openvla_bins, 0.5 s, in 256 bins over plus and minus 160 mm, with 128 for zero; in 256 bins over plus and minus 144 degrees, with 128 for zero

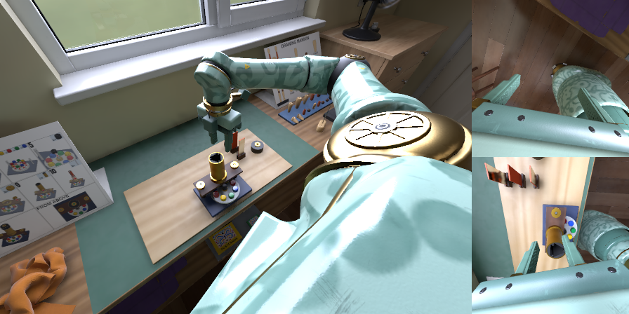R -44 -40 555, -1 65 76, 80 46 -39, 44. L -309 589 357, 0 65 76, 61 -60 52, 110. Base. Head -52 49. Camera 1328, 0 -65 -76

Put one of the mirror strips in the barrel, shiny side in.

151 97 159 128 108 105 102 128 128 128 128 128 128 255 128 128 128 128 128
